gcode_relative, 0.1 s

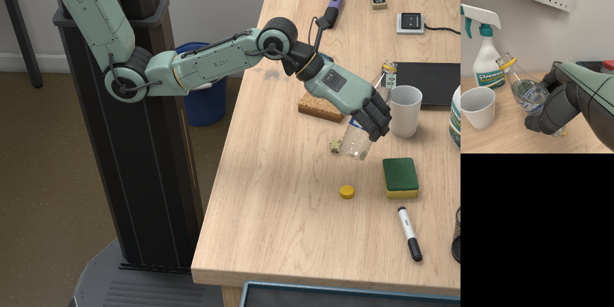R 99 609 128, -23 35 -91, 64 76 13, 50, tips 20 22 149, 27 89 150, 5 94 149, -16 93 145. Camera 1369 639 1153, -73 -19 -66, -17 98 -10

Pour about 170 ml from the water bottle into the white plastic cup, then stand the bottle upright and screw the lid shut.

G91 G1 X0.2 Y0.2 Z-6.0 A-2.1 B-3.3 C0.0 S35.3
